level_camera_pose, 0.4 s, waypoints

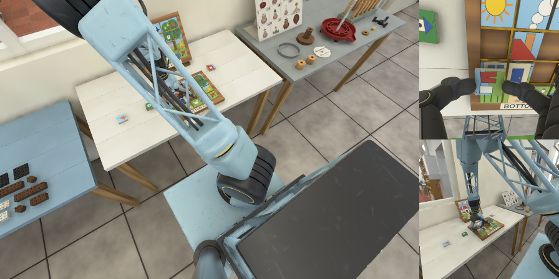R -196 751 613, 8 100 -1, 85 -7 52, 39, tips 0 -32 158, 30 113 167, 0 30 160, -30 112 167. Camera 803, 0 89 46, 100 0 0
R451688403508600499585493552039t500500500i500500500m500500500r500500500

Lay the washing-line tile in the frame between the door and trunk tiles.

R463688412506599490596492475024t500502499i500501499m500497499r500501499
